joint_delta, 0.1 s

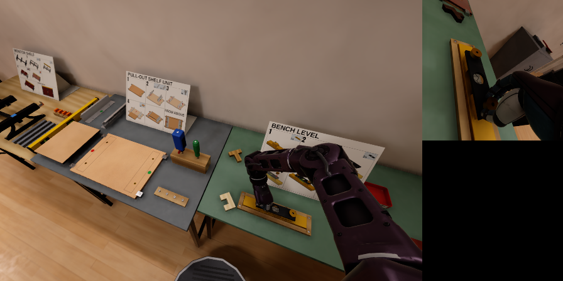R joints 71 14 -134 60 -70 75 13, 409 -167 885, 1 0 -100, -87 -50 -1, 19, tips 14 24 104, 20 54 105, 5 56 105, -8 36 47, -18 35 43. Torso joints 868. Base. Camera 129 6 1585, 64 9 -77, 13 -99 0

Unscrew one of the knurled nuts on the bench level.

R530469439626325479413485t497520493i498490497m500489496r500500500l500500500 T501 B500500500
